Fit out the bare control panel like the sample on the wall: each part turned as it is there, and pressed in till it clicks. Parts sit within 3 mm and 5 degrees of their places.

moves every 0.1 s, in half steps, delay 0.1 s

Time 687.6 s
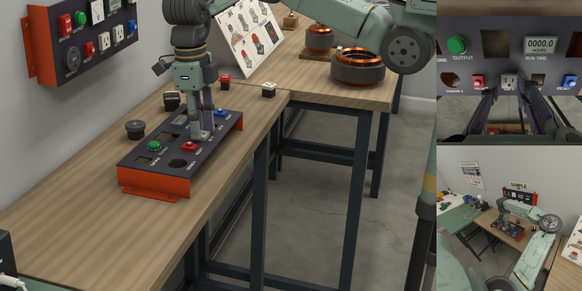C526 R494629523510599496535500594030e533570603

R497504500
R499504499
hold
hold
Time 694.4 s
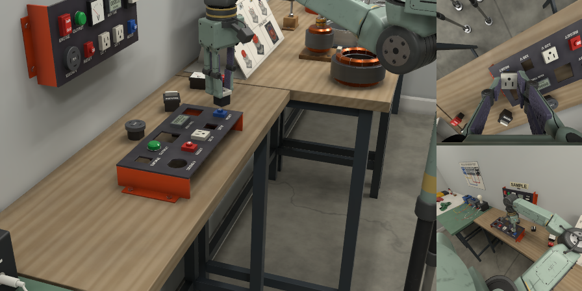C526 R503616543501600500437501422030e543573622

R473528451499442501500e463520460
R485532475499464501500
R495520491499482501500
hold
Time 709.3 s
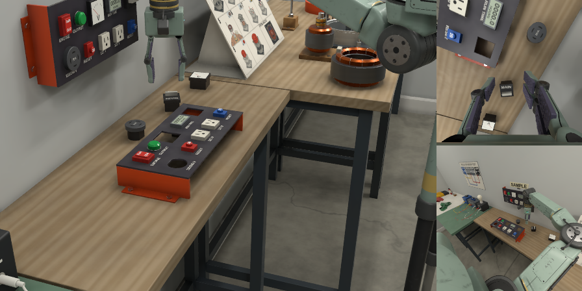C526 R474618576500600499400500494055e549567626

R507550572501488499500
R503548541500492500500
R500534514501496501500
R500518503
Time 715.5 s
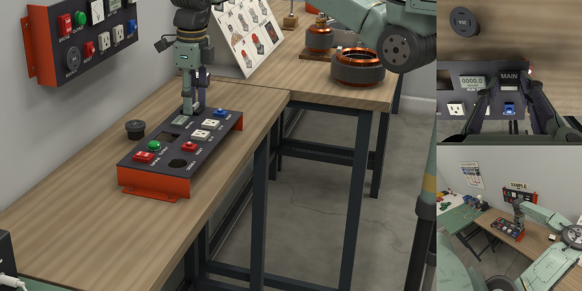C526 R489629556500600500535500594042e548568625

hold
hold
R500496503
R501472507
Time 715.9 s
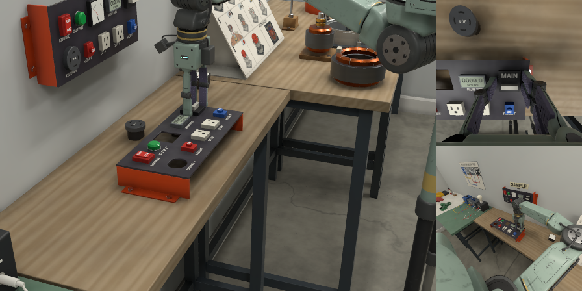C526 R489629556500600500535500594048e548568625

R501446518500498500515
R502440555
R504454595499496499500
R503472620499494499500
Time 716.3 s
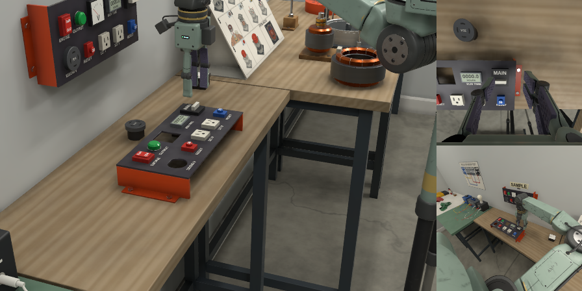C526 R490618568500600500534500594063e555564630

R504488627500494500500
R504498627501494499500
R504500630501494499500
R504504630501494499500
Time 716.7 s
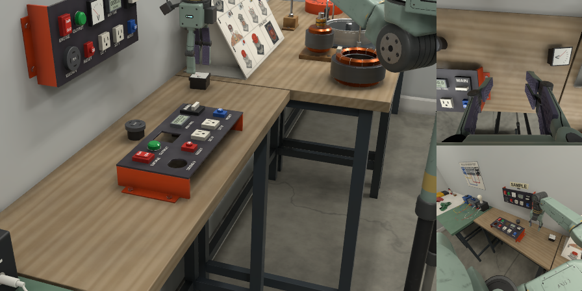C526 R491616596500600500529500596063e568567641

R504510625501494501500
R503528615501494501500
R504544598501496499500
R502552567501498499500e518536519
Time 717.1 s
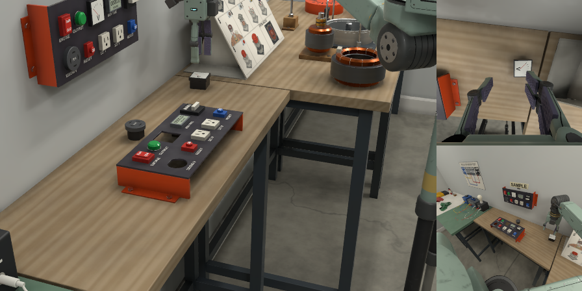C526 R492622621500600499525501597063e577573647

R500546530501498501500
R500528506
R500510500
hold
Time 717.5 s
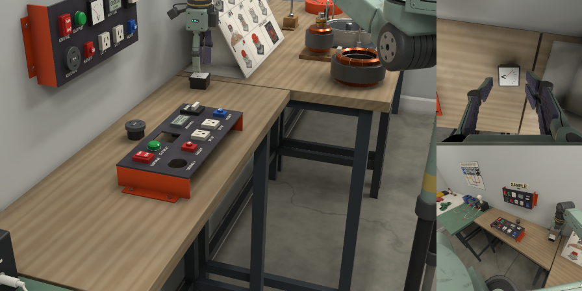C526 R492628625500600500524500597063e579577649

hold
R499516499
R499532499
R499530499
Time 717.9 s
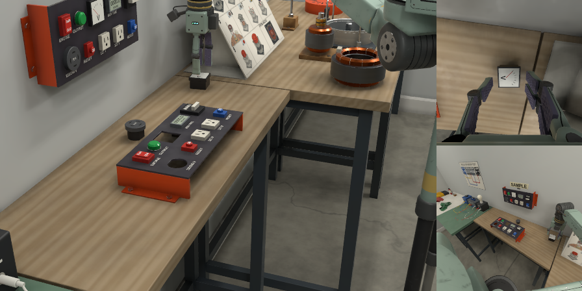C526 R492632625500600500524500597063e579578650

R500520500500500500473
R500512500
R500506500
hold
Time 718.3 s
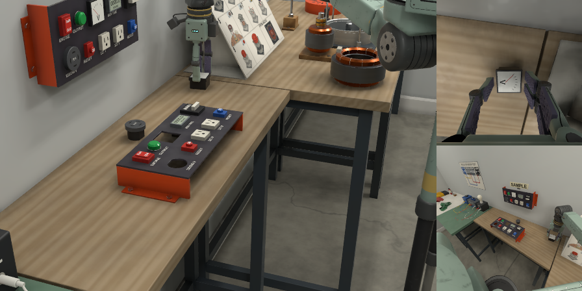C526 R492635625500600500524500597052e579580650

hold
R500500500
hold
hold
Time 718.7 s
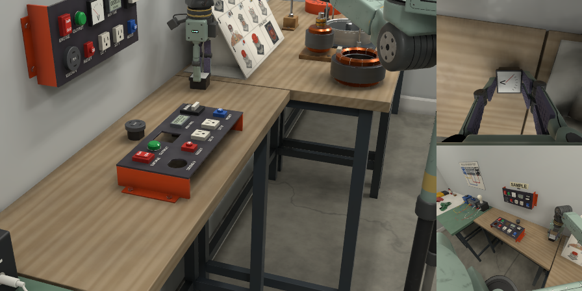C526 R492635625500600500524500597048e579580650

hold
R500470497500496500500
R499440490500490500500
R494424462501478499500
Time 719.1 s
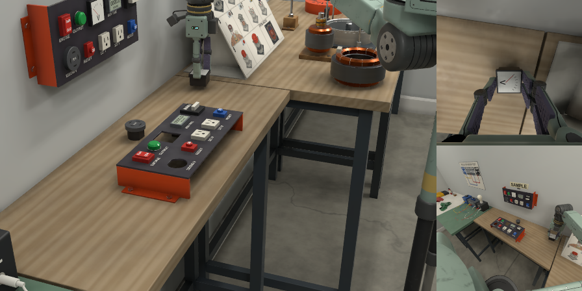C526 R492628624500600500521500598048e578577649

R488422432501468499500
R486438406500460500500
R485460391499456499500
R484478383499454499500
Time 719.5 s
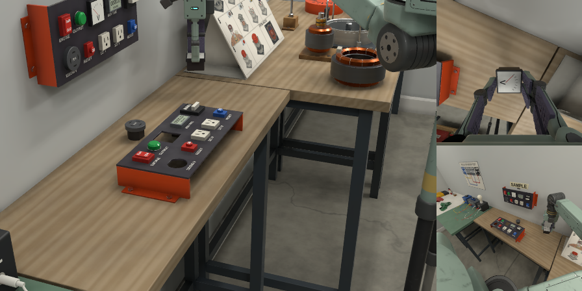C526 R489615605500600500492500600048e569570643

R483490379500452500500
R482496380499452501500
R482498378499448501500
R482500378500448500500
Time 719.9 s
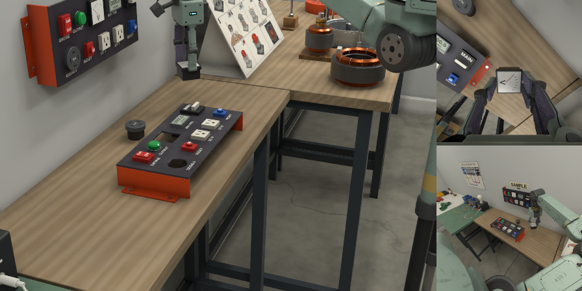C526 R485613578500600500455500589048e555569632

R483502379500450500500
R483502376497450500500
R483502382499452501500
R483504382499454501500
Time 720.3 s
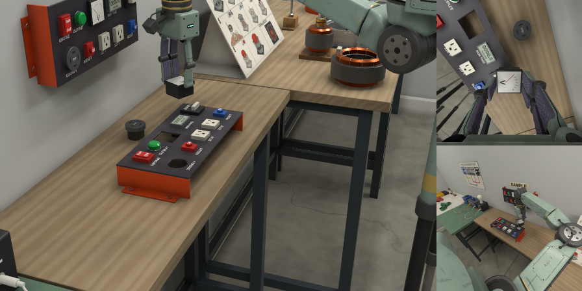C526 R481614552500600500425500567048e541570617

R483508379500456500500
R484518386500462500500
R486524403499468501500
R490530436499476501500
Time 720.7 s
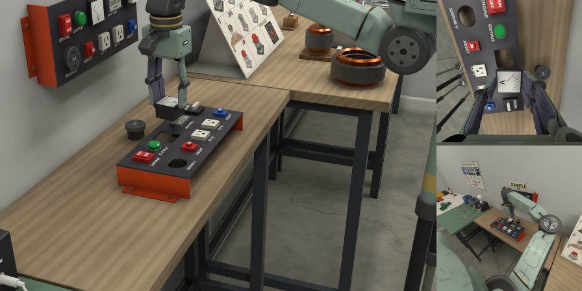C526 R478617528501600501409500542048e530572599

R496532466499486501500
R498520489499494501500
R499506499
hold
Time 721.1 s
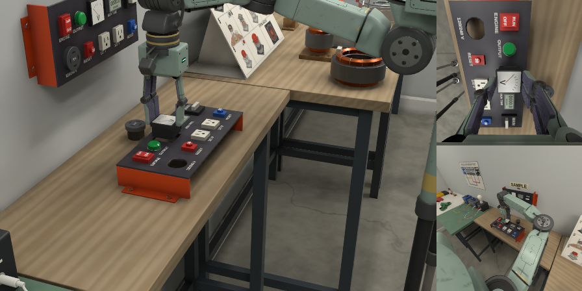C526 R477622523500600500406500535048e528575596

hold
R501502501
R501506501
R500508500
R500510500
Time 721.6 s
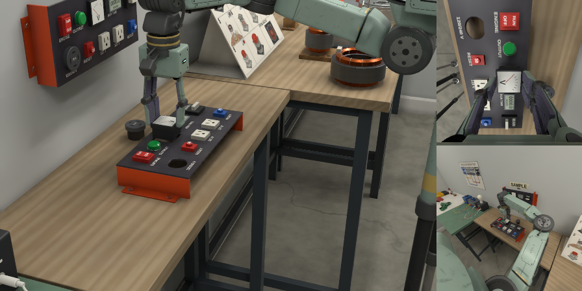C526 R477623523500600500406500535048e528575596

R500510500e497514503
R499510501
R500512500
R500512500
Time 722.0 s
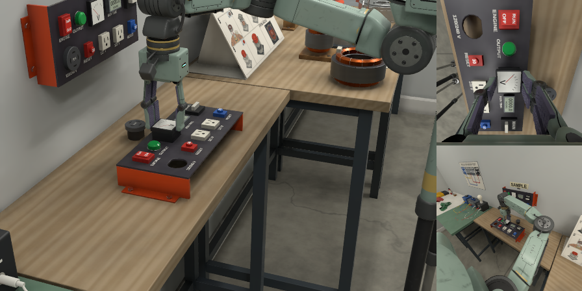C526 R477625523500600500406500535048e527577597

R500510500
R500510500
R500510500
R500510500
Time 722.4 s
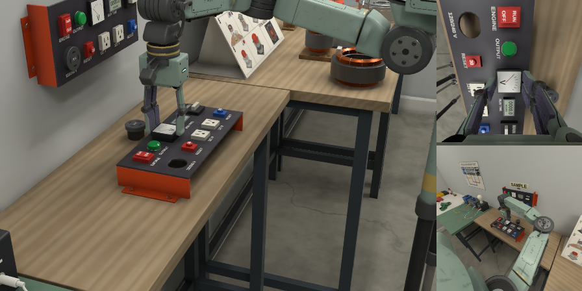C526 R477628523500600500406500535048e527578597

R500510500
R500512500
R500512500
R500514500
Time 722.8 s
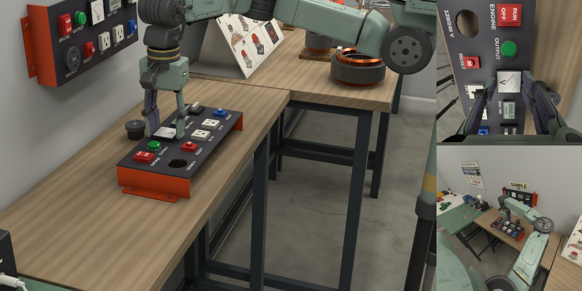C526 R477629523500600500406500535048e527579597

R500518500
R500524500
R500528500
R500532500
R500538500
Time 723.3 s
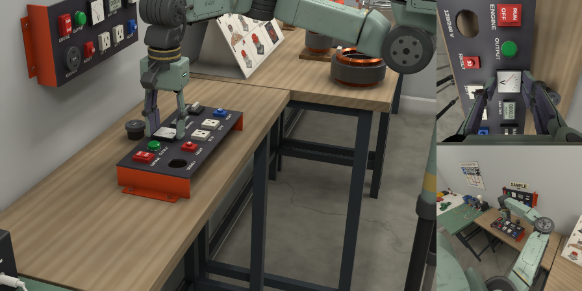C526 R477629523499600500406499535048e527579598

R500542500
R499500499
hold
hold
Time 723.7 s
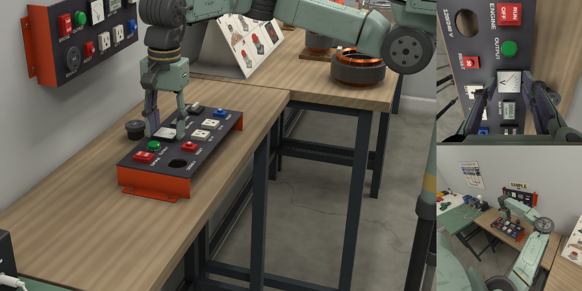C526 R477629523499600500406499535048e527579598

hold
hold
hold
R500500500500500497510
R500500500500500497509
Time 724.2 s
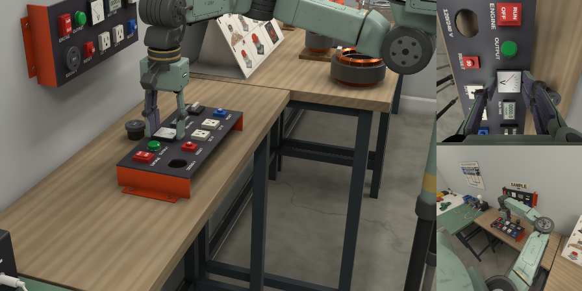C526 R477629523499600500406499535048e527579597

hold
R500500500500500500500
R499484501500496500500
R496456507503488500500
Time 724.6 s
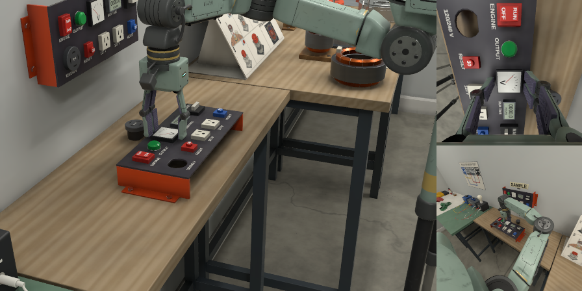C526 R477629523500600500406500535057e527579597

R478444529507470499503
R451454562511444498500
R435484583514430498500
R433518584514430500500
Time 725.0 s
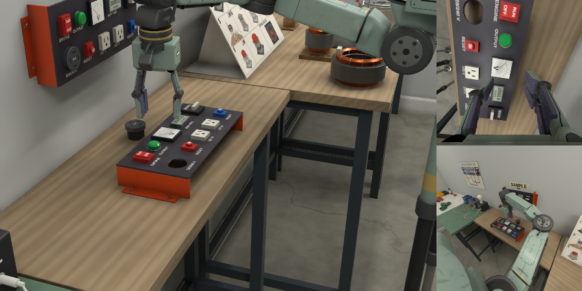C526 R469619533500600506400500505060e528575596

R451538562513444502500
R473544533508460503500
R491536511504478502500
R497516503
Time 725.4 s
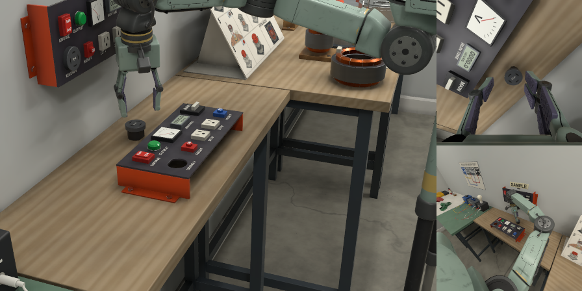C526 R461627544496599513405500468060e528578598

hold
hold
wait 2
R500502500
hold
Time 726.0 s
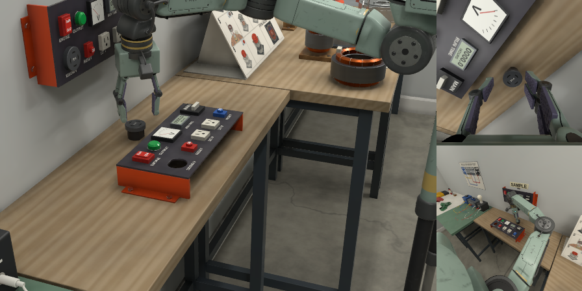C526 R460628544496599513406500467060e528578598

R500502500
R500502500
hold
hold
R491514505
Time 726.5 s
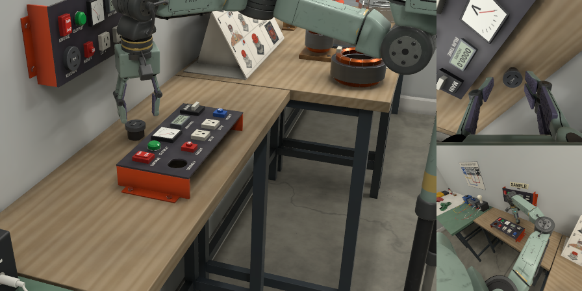C526 R460628544496599513406500467060e528579598

R483528511
R486528508
R494520503500500500473
R500512500
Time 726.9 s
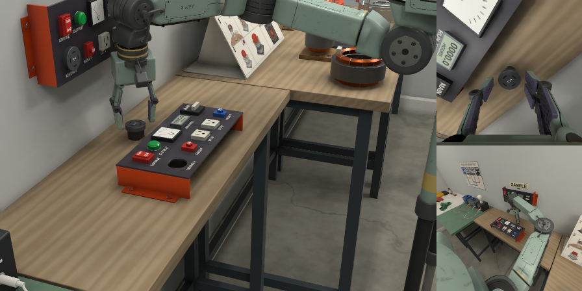C526 R458633545496599513406500467059e527581598

R501508501
hold
hold
hold
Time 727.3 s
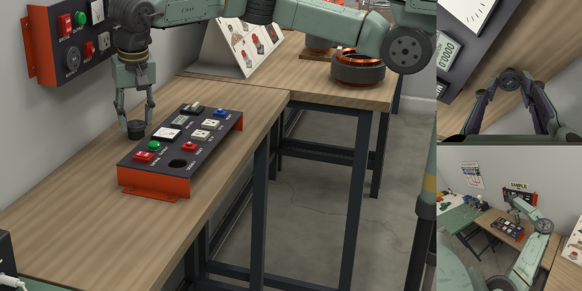C526 R458634546496599513406500467044e527582598

R514478495500508500500
R529454487501522501500
R538434476501552501500
R535430467500580500500
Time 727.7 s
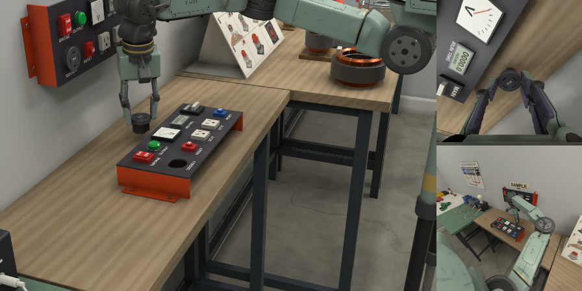C526 R463626543497599514401499486044e528577598

R527440458499594499500
R519456453499594499500
R517474448500594500500
R517486445500596500500
